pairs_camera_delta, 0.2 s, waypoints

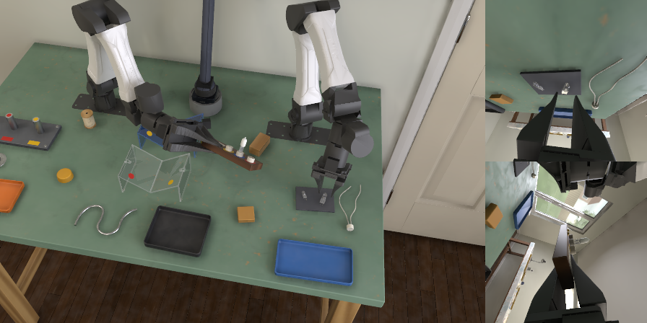R -62 -32 1140, 76 41 -50, 32 -91 -27, 15. L 217 76 1234, -21 92 33, 92 30 -24, 30. Camera 1012, 3 -65 -76

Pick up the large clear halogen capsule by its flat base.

R: position x=+0 y=+0 z=+0 rotation rx=-0.1 ry=+0.1 rz=-0.1 grip=-10 | L: position x=+0 y=+4 z=+0 rotation rx=-0.2 ry=+0.0 rz=-0.3
